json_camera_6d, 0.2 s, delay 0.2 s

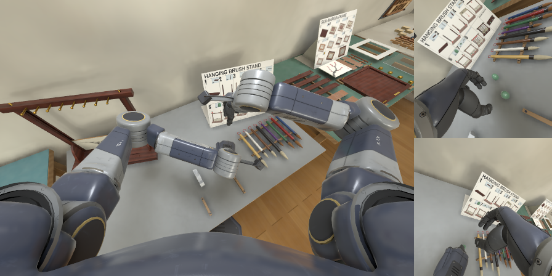R 79 -75 513, 0 54 84, 0 -84 54, 28, tips 15 25 125, 24 68 126, 6 68 126, -10 40 66, -22 39 60. L 91 89 624, 0 54 84, -17 83 -53, 47, tips 15 -16 124, 24 -78 125, 6 -78 125, -10 -40 66, -22 -39 59. Base. Head 0 57. Camera 673, 0 -54 -84
{"right": {"position": [0.079, -0.075, 0.513], "rotation": [-1.000, 0.000, -0.003, -0.002, -0.839, 0.543], "gripper": 0.028, "thumb": [0.015, 0.025, 0.125], "index": [0.024, 0.068, 0.126], "middle": [0.006, 0.068, 0.126], "ring": [-0.010, 0.040, 0.066], "little": [-0.022, 0.039, 0.060]}, "left": {"position": [0.091, 0.089, 0.624], "rotation": [0.985, 0.149, -0.091, -0.175, 0.831, -0.527], "gripper": 0.047, "thumb": [0.015, -0.016, 0.124], "index": [0.024, -0.078, 0.125], "middle": [0.006, -0.078, 0.125], "ring": [-0.010, -0.040, 0.066], "little": [-0.022, -0.039, 0.059]}, "base": [0.000, 0.000, 0.000], "head": [-0.001, 1.001]}

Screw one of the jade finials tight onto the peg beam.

{"right": {"position": [0.080, -0.075, 0.513], "rotation": [-1.000, 0.000, -0.004, -0.002, -0.839, 0.543], "gripper": 0.028, "thumb": [0.015, 0.025, 0.125], "index": [0.024, 0.068, 0.126], "middle": [0.006, 0.068, 0.126], "ring": [-0.010, 0.040, 0.066], "little": [-0.021, 0.039, 0.060]}, "left": {"position": [0.124, 0.109, 0.646], "rotation": [0.985, 0.146, -0.097, -0.175, 0.833, -0.526], "gripper": 0.047, "thumb": [0.015, -0.016, 0.124], "index": [0.024, -0.078, 0.125], "middle": [0.006, -0.078, 0.125], "ring": [-0.010, -0.040, 0.066], "little": [-0.021, -0.039, 0.060]}, "base": [0.000, 0.000, -0.001], "head": [0.000, 0.998]}
